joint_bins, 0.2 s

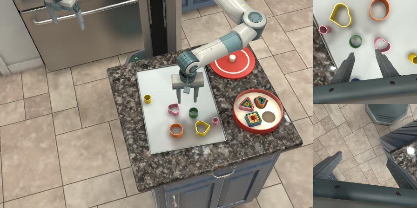R joints 103 50 -84 126 106 -98 77, 469 -229 235, 0 0 -100, 0 100 0, 128. L joints 79 56 -78 97 -96 94 63, 614 388 87, 0 0 -100, 38 -92 0, 59. Torso joints 769. Base. Camera 1483 633 1481, -49 -22 -84, -33 94 -6

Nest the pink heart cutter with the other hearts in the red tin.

128 128 128 128 128 128 128 255 124 116 127 123 123 125 148 117 128 128 128 128
